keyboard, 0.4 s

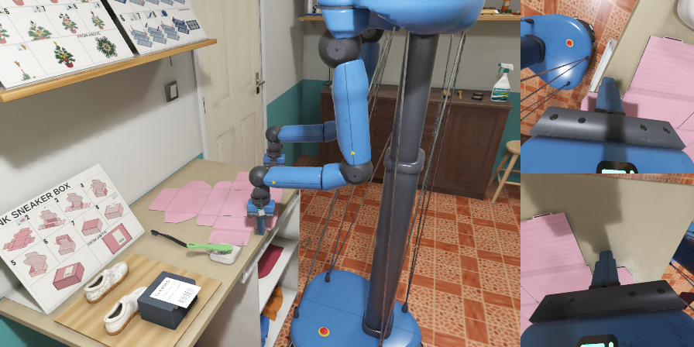R 40 795 1481, 0 100 0, 99 0 -15, 0. L -20 795 1088, 0 100 0, -99 0 15, 0. Base. Camera 807, -1 46 89, 100 3 0

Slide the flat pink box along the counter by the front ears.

R> a1 r1 s9 L> d2 r1 w9
